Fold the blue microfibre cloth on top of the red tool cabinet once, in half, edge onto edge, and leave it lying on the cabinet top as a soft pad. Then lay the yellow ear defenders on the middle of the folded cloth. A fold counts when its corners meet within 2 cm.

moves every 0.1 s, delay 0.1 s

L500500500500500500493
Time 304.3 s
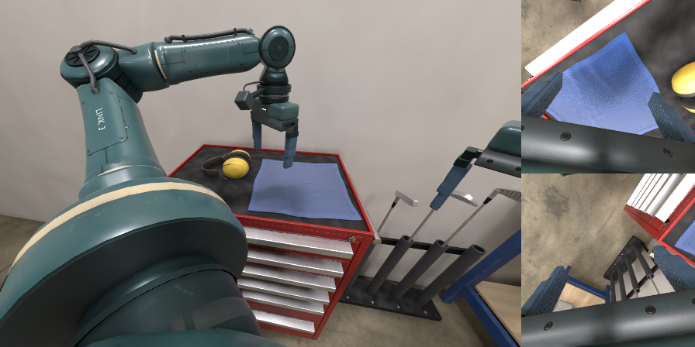C533 R575550287500600500443500582110e595506215 L507551347500600501443499582110e433508335

R502500495 L497505499500495500500
R504500488 L493512498500488500485
R508500480 L491517497500484500500
R510500474 L490518497500482500492
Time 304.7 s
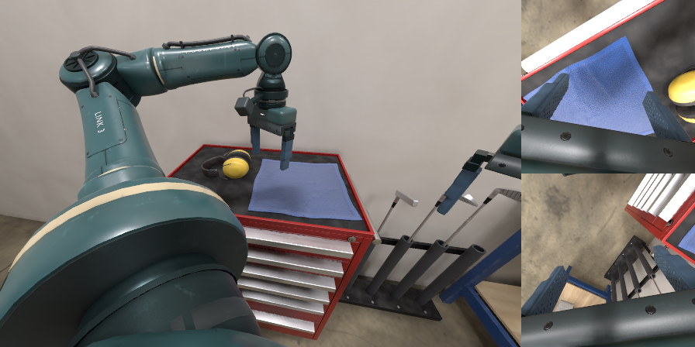C533 R577550282500600500443500582110e598506210 L504555346500600501432499573095e431512335

R510500474 L490519497500481500500
R508500477 L489519497500481500493
R505500485 L489519497499481500500
L489519497499481500492
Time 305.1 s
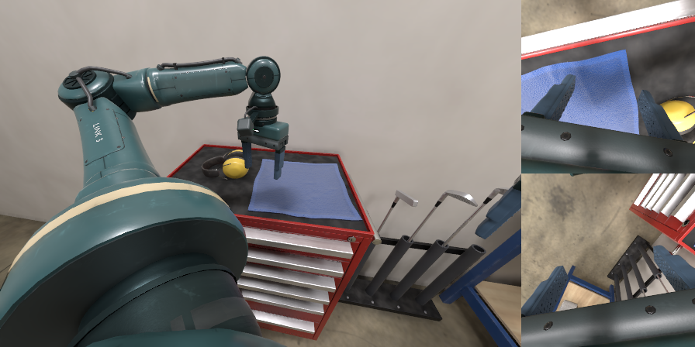C533 R581550273500600500443500582110e601507201 L499563345500600500414500551080e426518335

L489519497500481501500
L489519498500481501492
L490519497500482500500
L490520497500482500500
